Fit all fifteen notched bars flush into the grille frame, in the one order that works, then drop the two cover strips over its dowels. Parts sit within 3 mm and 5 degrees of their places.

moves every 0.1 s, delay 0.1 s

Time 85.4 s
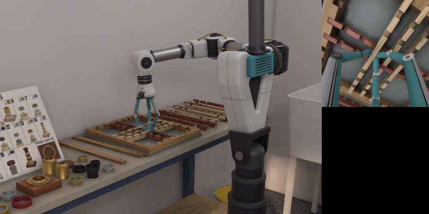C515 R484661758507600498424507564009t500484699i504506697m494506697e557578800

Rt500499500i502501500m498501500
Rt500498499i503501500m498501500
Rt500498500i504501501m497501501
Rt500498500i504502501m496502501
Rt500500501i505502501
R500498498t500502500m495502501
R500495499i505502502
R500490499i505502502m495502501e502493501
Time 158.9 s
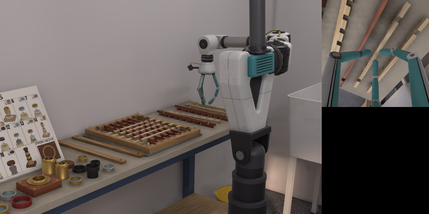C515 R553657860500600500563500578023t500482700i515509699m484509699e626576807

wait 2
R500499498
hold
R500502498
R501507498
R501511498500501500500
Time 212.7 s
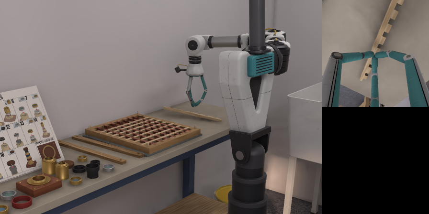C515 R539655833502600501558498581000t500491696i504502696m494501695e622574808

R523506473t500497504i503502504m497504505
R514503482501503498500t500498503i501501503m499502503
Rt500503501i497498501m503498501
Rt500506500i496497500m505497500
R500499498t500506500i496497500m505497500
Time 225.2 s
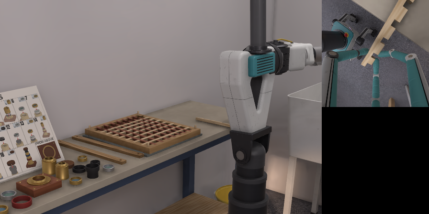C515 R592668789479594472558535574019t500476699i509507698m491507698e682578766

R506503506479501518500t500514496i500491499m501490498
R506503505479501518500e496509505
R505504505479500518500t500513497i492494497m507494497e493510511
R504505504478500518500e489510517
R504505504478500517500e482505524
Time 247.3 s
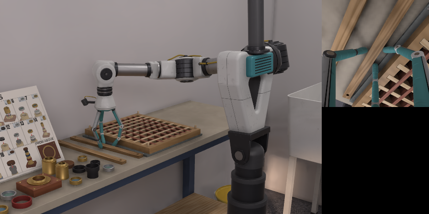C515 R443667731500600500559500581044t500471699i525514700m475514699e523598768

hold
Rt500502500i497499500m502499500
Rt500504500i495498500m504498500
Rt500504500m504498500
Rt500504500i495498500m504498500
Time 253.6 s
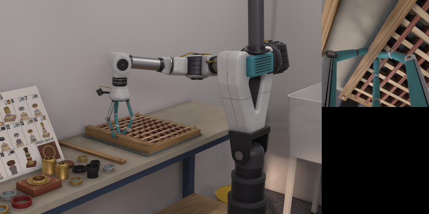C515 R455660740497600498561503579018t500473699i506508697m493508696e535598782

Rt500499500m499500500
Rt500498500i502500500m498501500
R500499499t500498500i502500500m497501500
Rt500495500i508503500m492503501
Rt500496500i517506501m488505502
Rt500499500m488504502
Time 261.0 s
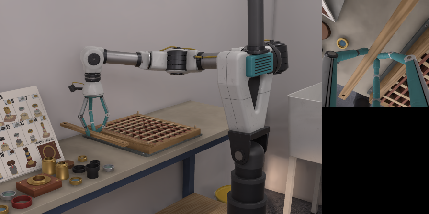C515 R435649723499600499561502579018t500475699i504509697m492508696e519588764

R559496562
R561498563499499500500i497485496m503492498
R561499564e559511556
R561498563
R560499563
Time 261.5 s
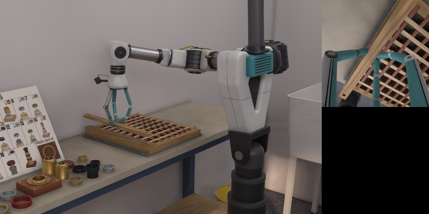C515 R460648750497600497560504580018t500475699i505508697m492508696e541593789

R560499563
R560498563500499499500
R560499563i497484496m502492498
R560499564
R559500563
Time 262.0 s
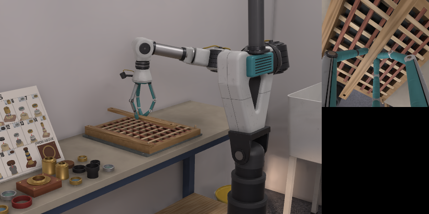C515 R483648776497600497560504580018t500474699i505508697m492508696e568593803

R556503558
R550507552
R539511539i498484496
R527511527500499499500
R514508515
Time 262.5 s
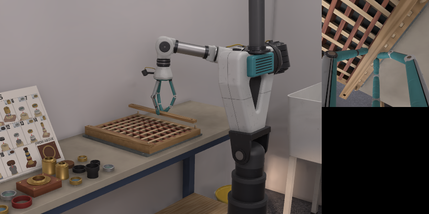C515 R500651794498600497560504580018t500474699i505508697m492508696e590593809

hold
R502501501501500499500
hold
hold
Ri498485497m501492499
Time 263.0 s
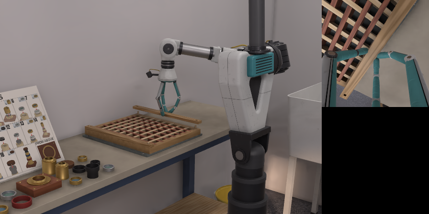C515 R503653797499600497559503580018t500474699i505508697m492507696e591593809

hold
R501501499500502500500
R501504499500503500500
R501506499500504500500
R501507499
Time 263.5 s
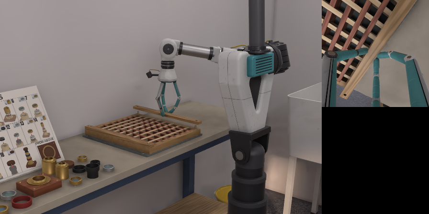C515 R503654797499600497561503579018t500474699i506508697m492507697e591594809

R501506499500501500500
R501505499
R500505499
R500506499m500491498
R500508499
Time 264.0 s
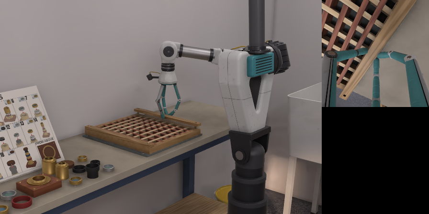C515 R503656797499600497562503578018t500474699i506507697m493507697e592595809

R501508498
R501506498
R501504498
hold
R501501498
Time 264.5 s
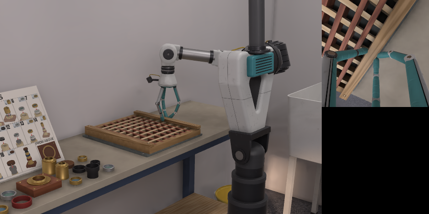C515 R503659798499600497562503578018t500474699i506507697m493507696e592596808

hold
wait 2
Rt500509498i498493498m499496499
Rt500501500i500500501m500500501
Rt500499500i501500500m499500500
Rt500499500i502500500m498500500
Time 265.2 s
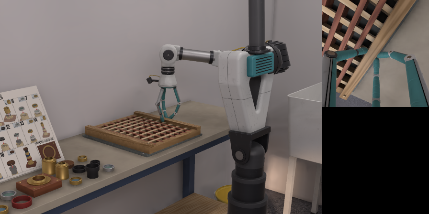C515 R503659797499600497562503578021t500472699i507508698m492508697e592596808

Rt500498500i502500500m497501500
Rt500498500i503501500m497501500
Rt500494500i512505501m488505502
Rt500496500i516506501m488505502
Rt500499500m490504502
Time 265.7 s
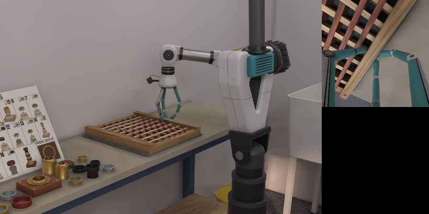C515 R503660797499600497562503579043t500466700i521514699m480513699e592596808

Rt500503500i506501501m495502501
R500497499t500504500
R500494499t500504500m498500500
R500491498
R500488498
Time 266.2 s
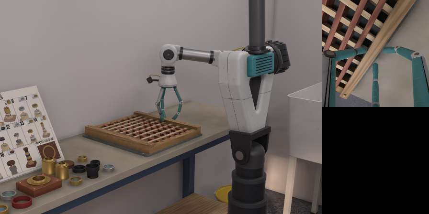C515 R503658797499600497562503579044t500471700i524514700m476514699e592596808

R498482497t500495500i506503500m494503500
R496474495t500489500i510506500m490506500
R490463489t500484500i514508500m486508500
R483455482t500483500i515509500m485509500
R474449472t500483500i515509500m485509500e468475499
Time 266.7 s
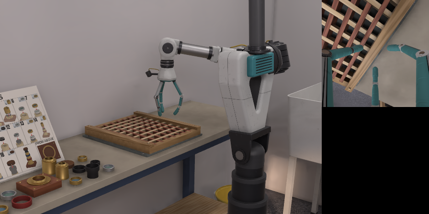C515 R501648795499600497562503579078t500454700i539522700m461522699e588592809

R465446464t500484500i515509500m485509500e459463497
R456445455t500484500i515509500m485509500e448456492
R447444446t500484500i515509500m485509500e439449485
R441447440t500483500i515508500m485509500e432452477
R438451438t500483500i515508500m485508500e429458470
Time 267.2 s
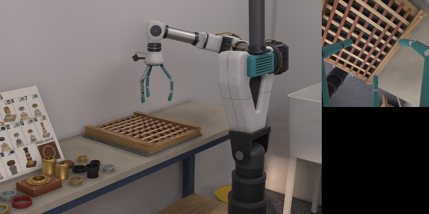C515 R484628778499600497562503579135t500426700i564537700m436537700e567575805

R445459443t500483500i515508500m485508500e440460469
R457469455t500484500i514509500m486508500e454469473
R472479470i509506500m491506500e474477482
R486489484
R494495493t500499500
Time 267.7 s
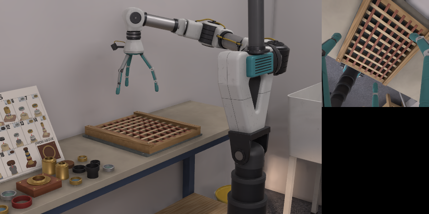C515 R467616762499600497562503578175t500404700i583548700m417548700e549563795

hold
hold
hold
hold
hold
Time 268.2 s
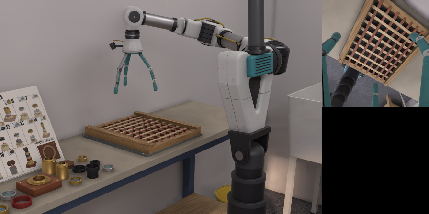C515 R467616762499600497562503579175t500404700i583548700m417549700e549563795

hold
hold
hold
hold
hold
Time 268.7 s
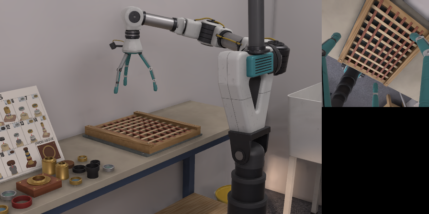C515 R467616762499600497562503579175t500404700i583548700m417549700e549563795

done
